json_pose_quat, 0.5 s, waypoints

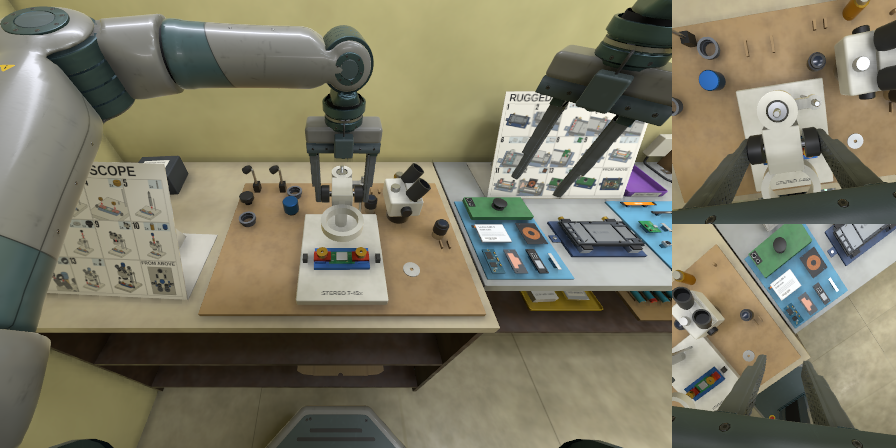R 466 -325 300, 0 0 -100, -71 -71 0, 51. L 562 -14 179, 1 0 -100, -1 -100 0, 90. Base. Head 0 48. Camera 134 -2 561, 67 0 -74, 0 -100 0
{"right": {"position": [0.466, -0.325, 0.300], "rotation": [0.002, -0.924, 0.383, 0.001], "gripper": 0.051}, "left": {"position": [0.562, -0.014, 0.179], "rotation": [0.001, -1.000, 0.003, -0.004], "gripper": 0.090}, "base": [0.000, 0.000, 0.000], "head": [0.001, 0.835]}

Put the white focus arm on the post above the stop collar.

{"right": {"position": [0.466, -0.310, 0.280], "rotation": [0.001, -0.924, 0.383, 0.000], "gripper": 0.056}, "left": {"rotation": [0.000, -1.000, 0.003, -0.002], "gripper": 0.105}, "head": [-0.002, 0.834]}
